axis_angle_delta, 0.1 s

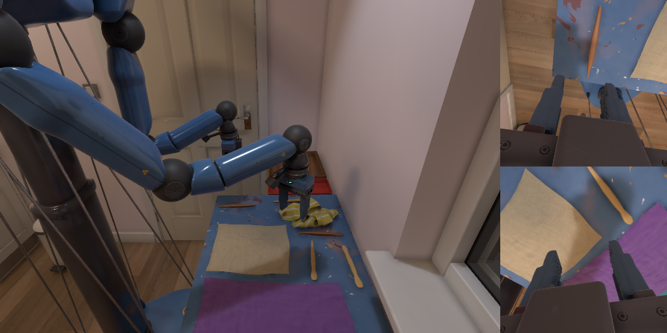R 564 7 1012, -1 0 -100, 79 -61 0, 58. L 347 283 1007, 0 0 -100, 0 -100 0, 45. Base. Camera 494 -612 1504, -7 87 -48, 100 6 -5

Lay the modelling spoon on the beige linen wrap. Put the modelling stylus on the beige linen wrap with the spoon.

right position: 1.7 -0.3 0.2; rotation: 0.00 -0.06 1.00 8.5; gripper: 5.4
left position: 0.5 -1.4 0.1; rotation: -0.84 -0.55 -0.05 0.4
base: 0.0 0.0 0.0
